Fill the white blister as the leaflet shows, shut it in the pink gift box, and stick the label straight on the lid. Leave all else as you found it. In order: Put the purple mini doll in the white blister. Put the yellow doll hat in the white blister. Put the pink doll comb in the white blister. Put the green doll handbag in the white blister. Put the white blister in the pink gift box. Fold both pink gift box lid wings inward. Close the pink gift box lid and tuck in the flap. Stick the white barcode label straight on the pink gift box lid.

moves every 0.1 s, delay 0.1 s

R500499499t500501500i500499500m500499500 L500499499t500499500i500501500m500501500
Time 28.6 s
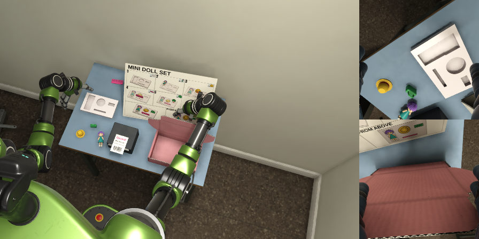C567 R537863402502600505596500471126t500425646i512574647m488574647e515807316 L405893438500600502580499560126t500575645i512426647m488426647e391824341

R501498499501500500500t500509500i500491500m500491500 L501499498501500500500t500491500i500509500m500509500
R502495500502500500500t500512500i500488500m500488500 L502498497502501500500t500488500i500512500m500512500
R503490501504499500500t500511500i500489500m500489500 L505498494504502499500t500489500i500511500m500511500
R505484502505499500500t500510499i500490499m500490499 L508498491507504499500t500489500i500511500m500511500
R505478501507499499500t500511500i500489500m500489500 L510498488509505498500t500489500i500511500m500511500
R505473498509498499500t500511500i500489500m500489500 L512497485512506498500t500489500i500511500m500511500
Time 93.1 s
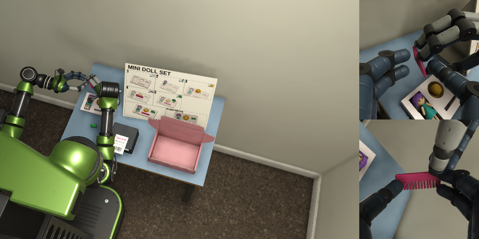C567 R422887454441545567476411538041t500471645i512530646m488529646e444869340 L412883456583539540549483414022t500520646i512481647m488481647e340870364

R511504507505520528500
R512505507503517523500 Lm500500499
R511505505502512517500
R508503503501508510500
hold
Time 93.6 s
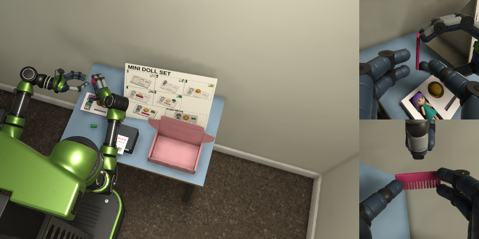C567 R425888458449519584521408534041t500471645i512530646m488529646e445870332 L412883456583540540549484414022t500520646i512481647m488482646e340870364

R501500500
hold
hold
L502501500
L505502501
L509505503
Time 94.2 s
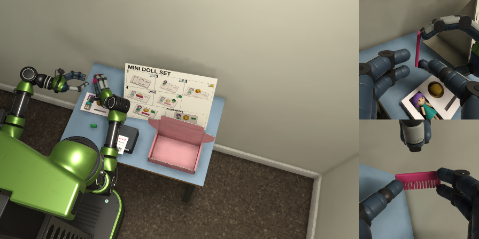C567 R426888458452517586526409533041t500471645i512530646m488529646e445870331 L412883456583539540549483414022t500520646i512481647m488481646e340870364

L512507505500499500500
L514509506
L515508506
L515507506
L513505505
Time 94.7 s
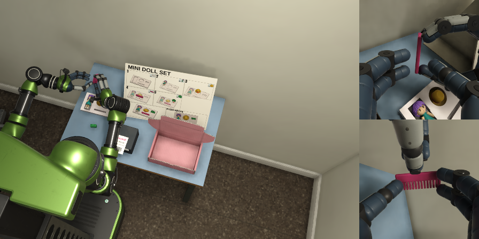C567 R426888458452517586526409533041t500471645i512530646m488529646e445870331 L417886458583539540549483415022t500520646i512481647m488481646e341869367

L510504503
L507503502
hold
hold
hold
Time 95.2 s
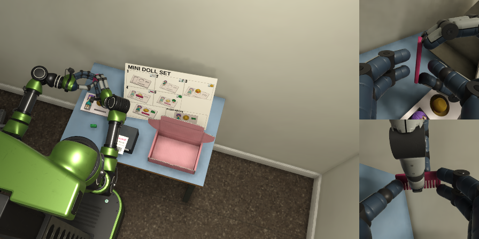C567 R426888458452517586526409533041t500471645i512530646m488529646e445870331 L421888460583539540550483415022t500520646i512481647m488481646e342869370

Lt500495499i500504500m500503500
Lt500494499i500505500m500504500
Lt500494500i500505500
Lt500495500i500505500m500504500
Lt500495500i500505500m500504500
Lt500495500i500505500m500504500
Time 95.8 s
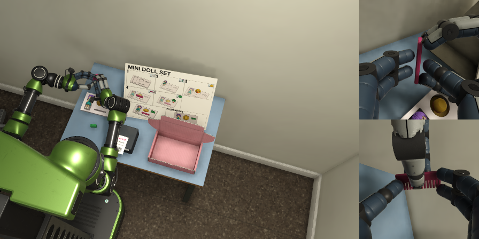C567 R426888458452517586526409533041t500471645i512530646m488529646e445870331 L421888460583540540550483415009t500513646i512486647m488486646e342869370

Lt500495500i500505500m500504500
Lt500495500i500503500m500504500
Lt500500499i500500499m500504500
Lt500497498i500504498m500501499
Lt500494497i500506497m500503498
Lt500490496i500508497m500505497
hold
Lm500506498
Lt500492497
Li500508497
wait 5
L499499499
hold
hold
Rt500501500i500499500m500499500
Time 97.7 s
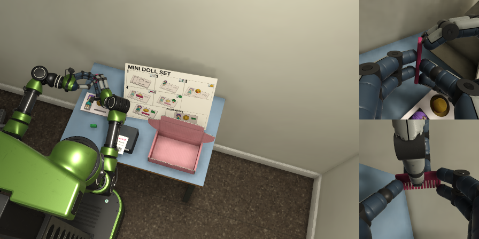C567 R426888458451517586526409533041t500471645i512530646m488529646e445870331 L421888460583540540550483415001t500508645i512490647m488490646e342869370

Rt500494500i500505500m500505500
Rt500487500i500512500m500512500
Rt500485500i500514500m500514500
Rt500489500
hold
hold
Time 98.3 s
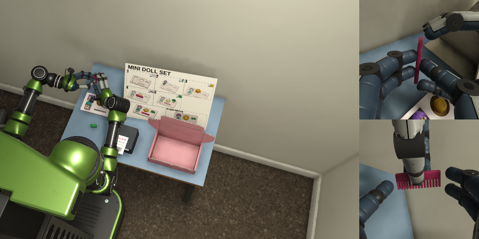C567 R426888458452517586526409533067t500457645i512542646m488542646e445870331 L421888460583540540550483415001t500508645i512490646m488489646e342869370

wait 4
R501499497
R503498493
R505497488 L499499499
R510494481500502502500 L498498498501500500500
R515490473498504504500 L495498495502502500500
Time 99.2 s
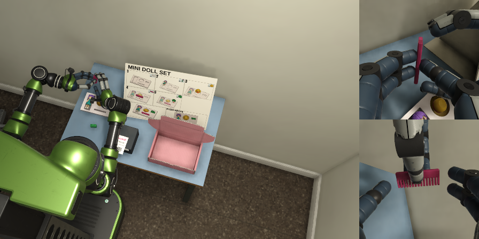C567 R427888457452517586526409533071t500455645i512544646m488543646e445870329 L421888460583540540550483415001t500508645i512490646m488489646e342869370

R521484468496509507500 L494499491506506500500
R527478464493515512500 L495501487511511500500
R531473463491520516500 L498504484517516500500
R535469463489524519500 L502507483522521499500
R537467465488527521500 L504509484526525498500
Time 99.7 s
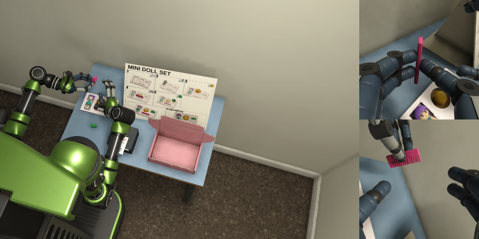C567 R438881444464519591543416534071t500455645i512544646m488543646e442871317 L420888456586535536540494409001t500508645i512490646m488489646e342869369

R540467468488528522500 L505509486529527498500
R543468472488528522500 L505509488530527498500
R546469475488528522500 L505507490530527498500i500507498m500507497
R549471479487528521500 L505507491531527499500
R552472483487528521500 L505506492531527499500
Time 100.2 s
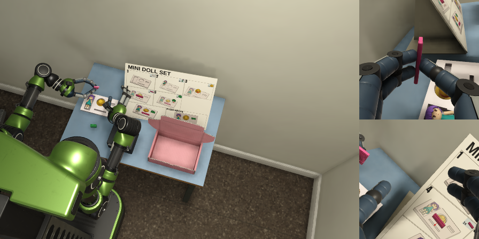C567 R456867431494531595578441523071t500455645i512544646m488543646e438870310 L422892450596523513504534406001t500508645i512490647m488489646e344867377

R555474488487528521500 L504505493531527500500
R559475492487528522500 L504504493531527501500
R561477495487528522500 L504504493531527502500
R563479498488528521500 L504504493531528502500
R563481501488527520500 L504504492530528503500
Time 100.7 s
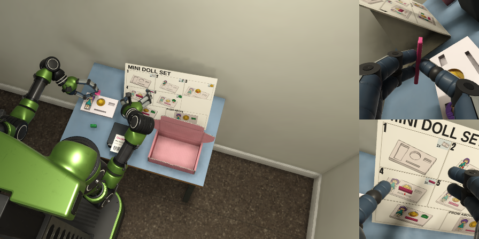C567 R481857427519552583596472496071t500455645i512544646m488543646e444871322 L424895447595525484471571437001t500508645i512490647m488490646e348863385

R563482504488526519500 L504503491529529503500
R560483506489524518500 L504503490528529504500
R555485506490522516500 L504503490528530504500
R544488505492518513500 L504503489528531504500
R531491503494513509500 L504503488527532504500
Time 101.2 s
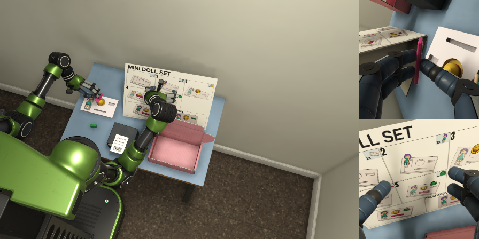C567 R508850429529572563593495463071t500455645i512544646m488543646e463866341 L426897443581543460450586490001t500508645i512490647m488490646e354861388

R519494501497508505500 L504503488527532504500
R509497500498504502500 L503502487526532504500
R502498500 L503502488526533504500
L503502488525533505500
L503502488525532505500
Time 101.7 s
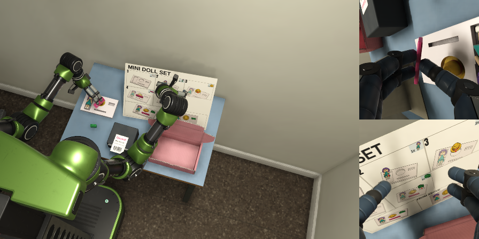C567 R518848430530579554588500452071t500455645i512544646m488543646e471863347 L427899438554566448453575547001t500508645i512490647m488490646e359861386

L503502489525532505500
L503502489525532505500
L502501490525532505500
L502501491526531505500
L501501492527531506500
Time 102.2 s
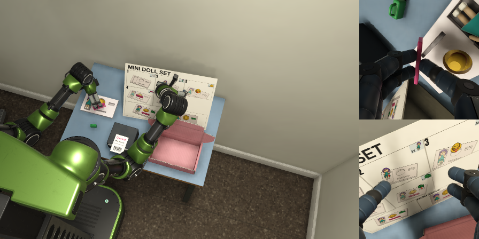C567 R517848430530579554588500452071t500455645i512544646m488543646e470863347 L428901434523588458481546587001t500508645i512490647m488490646e362863379

L501500492526529506500
L500500493524525506500
L500500494520520505500
L500500496515514504500
L499500497509509502500
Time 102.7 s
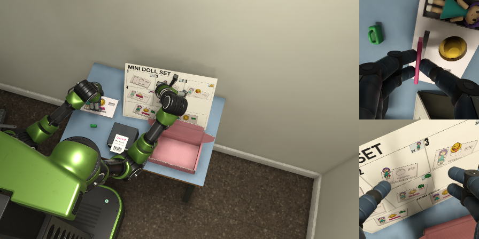C567 R517848430530579554588500452071t500455645i512544646m488543646e470863347 L429901432502599488517511598001t500508645i512490647m488490646e359866368

L499499499
hold
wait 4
L498500499
R498499500
hold
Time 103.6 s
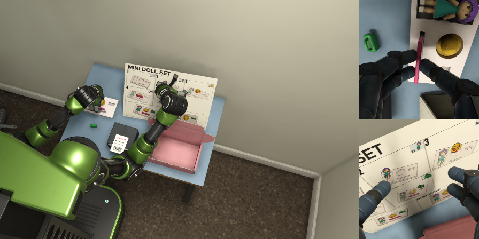C567 R517848430530578554588500452071t500455645i512544646m488543646e470863347 L429901431499600496525504597001t500508645i512490647m488490646e358867366

hold
hold
L499501500
L499503501
L500507502499499500500
L500511502
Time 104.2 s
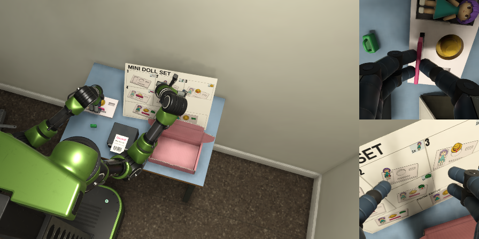C567 R517848431530579554588500452071t500455645i512544646m488543646e470863347 L429902431499600496525504597001t500508645i512490647m488490646e358867366

L499514501
L499515500
L499514499500500499500
L499511499
L499508500
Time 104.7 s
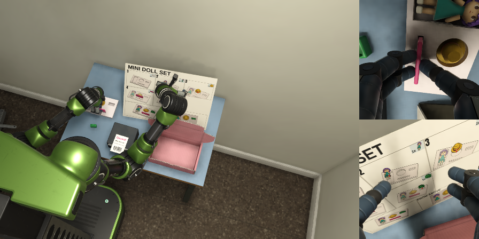C567 R517848431530579554588500452071t500455645i512544646m488543646e470863347 L429908432500600495524505597001t500508645i512490647m488490646e357867366

L499505500
hold
L499501499500500500500
hold
hold
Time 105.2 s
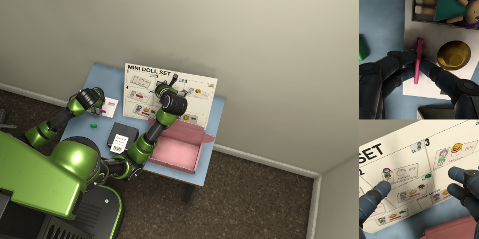C567 R517848431530579554588500452071t500455645i512544646m488543646e470863347 L429910432500600495524505597001t500508645i512490647m488490646e357867366

hold
L499499500t500496499i500504499m500503499
Lt500499500i500501500m500501500
Lt500501500i500499500m500498500
Lt500503500i500497500m500497500
Lt500504499i500496499m500496499
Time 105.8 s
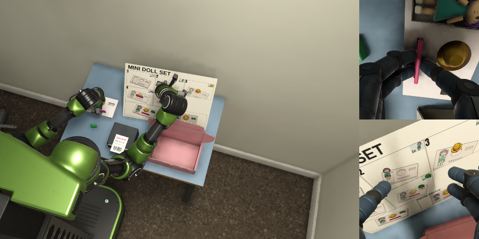C567 R517848431530579554588500452071t500455645i512544646m488543646e470863347 L429910432500600495524505597004t500509646i512488648m488488646e357867366

Lt500506500i500496500m500495500
Lt500505500i500498500m500498501
Li500499500m500500501
Lm500501500
hold
L499499499
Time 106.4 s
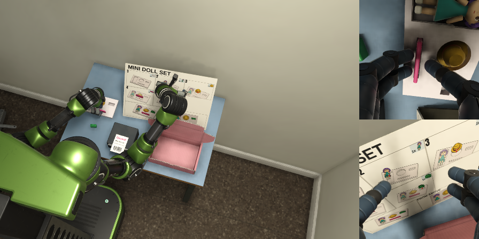C567 R517848431530579554588500452071t500455645i512544646m488543646e470863347 L429910432500600495524505597014t500516646i512485647m488485646e357867366

hold
L499496499
L499493499
L499489499
L499485500
L498482498
L498479496500499500500
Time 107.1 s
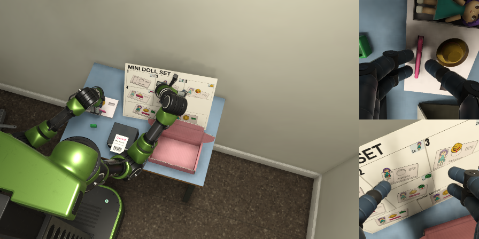C567 R517848431530578554588500452071t500455645i512544646m488543646e470863347 L429907432500600495524505597014t500516646i512485647m488485646e357867366

L496478490501497500500t500507500i500493500m500493500
L493479483501495500500
L490483474502493500500
L487489466502491500500
L486497462503490500500
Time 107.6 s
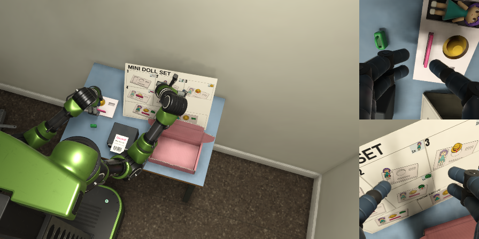C567 R517848431530579554588500452071t500455645i512544646m488543646e470863347 L428899428500600496520504598025t500522646i512480647m488480646e356868364

L486505464503490500500
L488509470502491500500
L492510478501494500500
L495507486500496501500
hold
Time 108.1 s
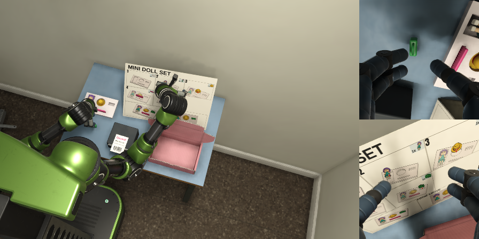C567 R517848430530578554588500452071t500455645i512544646m488543646e470863347 L423900413501600500506500600028t500523646i512478647m488478646e349870356

hold
L498500499500500500500
hold
hold
L499504500
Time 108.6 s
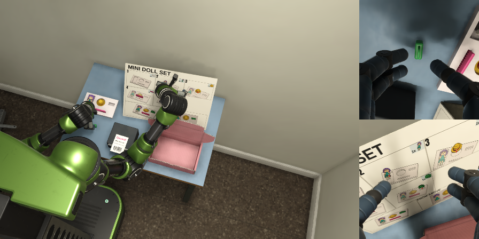C567 R517848431530578554588500452071t500455645i512544646m488543646e470863347 L422901411500600500504500600028t500523646i512478647m488478646e348870356

L499509499
L499516499
L499521499
L499522500
L499521500
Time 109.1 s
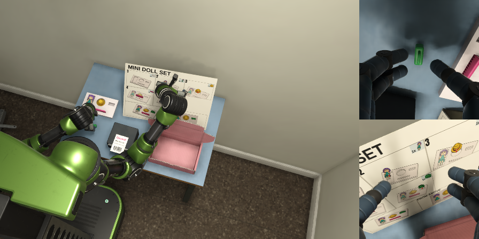C567 R517848431530579554588500452071t500455645i512544646m488543646e470863347 L422907411500600500504500600028t500523646i512478647m488478646e347870355

L499516500
L499511499
hold
hold
hold
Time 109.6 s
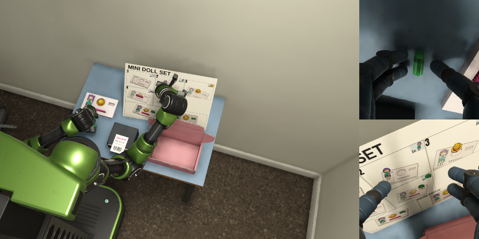C567 R517848431530579554588500452071t500455645i512544646m488543646e470863347 L422913411500600500504500600028t500523646i512478647m488478646e346870355

Lt500495500i500505500m500504500
Li500506500m500505500
Lt500494500i500506500
Lt500494500i500506500m500505500
Lt500494500i500506500m500505500
Lt500494500i500506500m500505500
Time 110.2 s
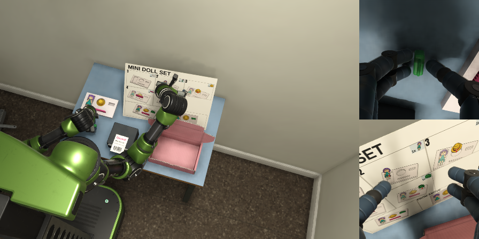C567 R517848431530579554588500452071t500455645i512544646m488543646e470863347 L422913411500600500504500600017t500517646i512484647m488483646e346870355

Lt500497500i500506499m500505500
Lt500497498i500503498m500502499
Lt500494497i500505497m500504498
Lt500490495i500507497m500505497
hold
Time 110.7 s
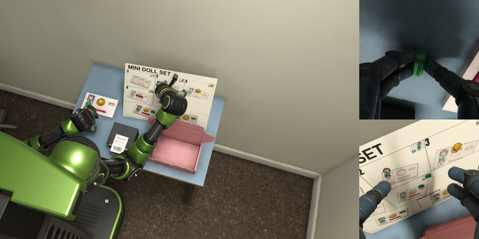C567 R517848431530579554588500452071t500455645i512544646m488543646e470863347 L422913411500600500504500600009t500513645i512488647m488486647e346870355

Lm500506498
Lt500492497
Li500508497
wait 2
L499498500
L499495500
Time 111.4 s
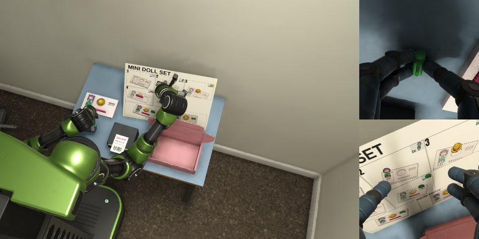C567 R517848431530578554588500452071t500455645i512544646m488543646e470863347 L422913411500600500504500600008t500512645i512487647m488486646e346870355

L499491500
L499487500
L502482503
L505478508500501500500
L511477517500502500500
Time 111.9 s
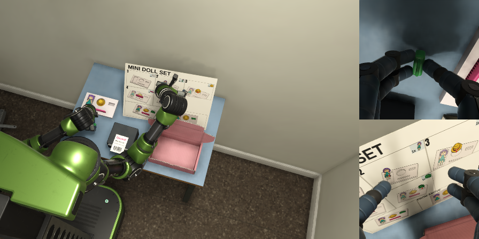C567 R517848431530578554588500452071t500455645i512544646m488543646e470863347 L423909412500600500504500600008t500512645i512487647m488486646e346870355

L517478525500503500500
L522480532500504500500
L526484538500505500500
L528490540500505499500
L528496541501505499500
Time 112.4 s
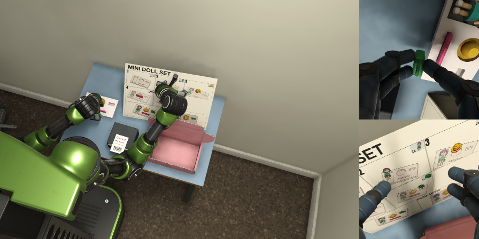C567 R517848431530578554588500452071t500455645i512544646m488543646e470863347 L430900423500600500509500600008t500512645i512487647m488486646e357868363

L525502537501504499500
L521505533501504500500
L516505524
L510504516500502499500
L505502508
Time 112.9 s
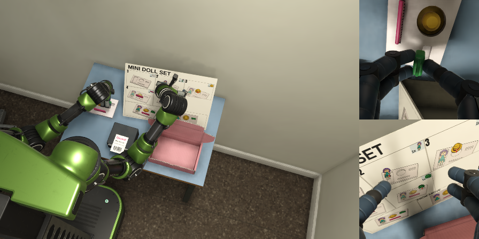C567 R517848431530578554588500452071t500455645i512544646m488543646e470863347 L440901438500600500515500599008t500512645i512487647m488486646e369862373

hold
Lt500493498m500507497
hold
hold
L499501499501501500500
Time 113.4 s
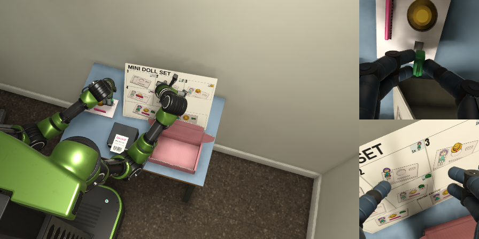C567 R517848430530578554588500452071t500455645i512544646m488543646e470863347 L442901441500600500516500599009t500513645i512488647m488486646e370861374

L499503499501502500500
L499507499500503500500
L498511499500503500500
L498514499
L499515499500502500500
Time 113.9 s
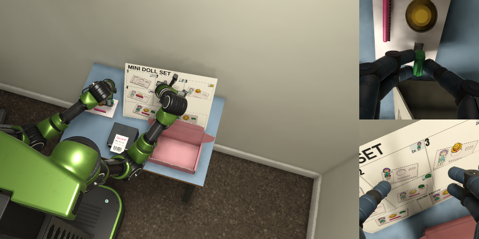C567 R517848431530579554588500452071t500455645i512544646m488543646e470863347 L442904441500600500519500598009t500513645i512488647m488487646e369862374

L499514499500501500500
L499512499
L499509500
L499505500
L499502500
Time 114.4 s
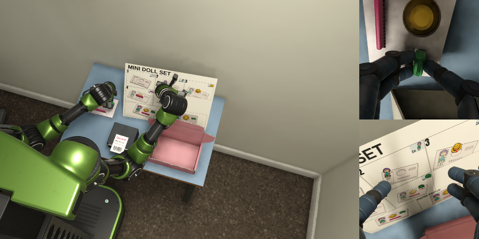C567 R517848431530579554588500452071t500455645i512544646m488543646e470863347 L442910441500600500520500598009t500513645i512488647m488487646e368862373

hold
hold
hold
Lt500494498i500506498m500505499
Lt500498499i500502499m500502499
Lt500501500i500499500m500499500
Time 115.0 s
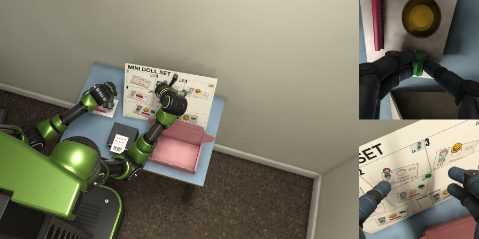C567 R517848431530578554588500452071t500455645i512544646m488543646e470863347 L442910441500600500520500598009t500513645i512488647m488486646e368862373

Lt500502500i500498500m500498500
Lt500503500i500497500m500497500
Lt500504500i500496500m500496500
Lt500505500i500495500m500496500
Lm500498500
